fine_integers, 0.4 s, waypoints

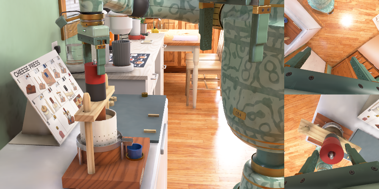R 555 -145 1147, 1 0 -100, 17 -99 0, 73. L 450 325 1269, 0 0 -100, -9 100 0, 110. Base. Camera 809 797 1375, -37 -88 -31, -92 39 -1
55513,-14521,114673,31303,2606,84,7294,45044,32472,126890,-1443,31374,-22,11000,0,0,0

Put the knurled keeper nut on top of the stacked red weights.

55315,-14744,116376,31291,2739,73,7377,45002,32462,126909,-1443,31372,-23,11000,0,5,1
